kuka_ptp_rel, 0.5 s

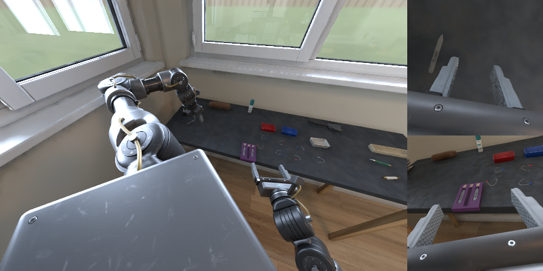R joints 44 3 -83 106 7 -43 -137, 444 231 856, 49 84 -22, 86 -50 -1, 99. L joints 108 105 -106 107 -72 -14 -66, 340 680 828, 36 16 -92, 41 -91 0, 48. Torso joints 629. Camera 86 74 1328, 31 64 -70, 90 -43 0

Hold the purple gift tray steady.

R: PTP_REL {A1 -3.57, A2 -14.51, A3 -11.31, A4 -18.23, A5 24.40, A6 -0.89, A7 -10.69}
L: PTP_REL {A1 -2.17, A2 3.03, A3 -0.48, A4 -12.67, A5 6.23, A6 7.24, A7 -21.17}
L: GRIP(50.6)
SET_torso({t1 1.3})
